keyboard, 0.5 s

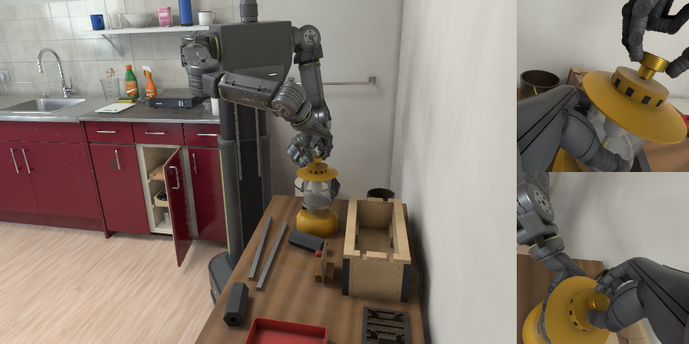R 140 398 1084, -1 100 0, 87 1 49, 24, tips 13 22 104, 20 58 105, 5 60 105, -8 34 56, -18 33 50. L 147 504 1092, -31 46 -83, -94 1 35, 74, tips 13 4 104, 18 -84 106, 4 -82 105, -10 -79 102, -23 -79 90. Base. Camera 624, -2 37 93, 100 5 0

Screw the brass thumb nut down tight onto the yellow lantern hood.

R> a1 w2 e52 x18 thumb 2 14 -4 index 0 -6 -2 middle 0 -7 -2 ring 0 0 -3 little 0 0 -2 L> x15
